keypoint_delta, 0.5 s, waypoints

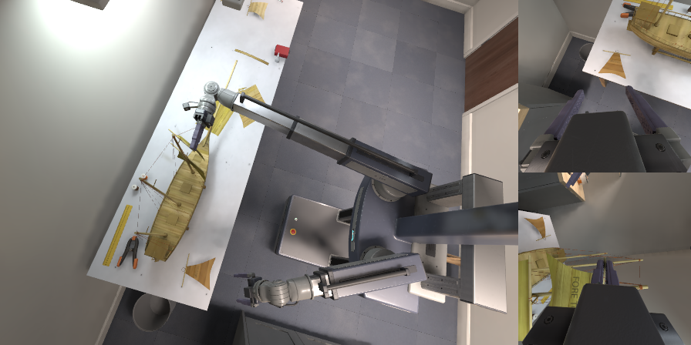R -161 837 338, -24 7 -97, -24 -97 -1, 5. L 22 1021 -179, -53 85 -8, -16 0 99, 80. Camera 2077, 10 96 28, 99 -10 0

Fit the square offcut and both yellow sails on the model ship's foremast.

R498503493505526502494485500 L500500500500499500500499500
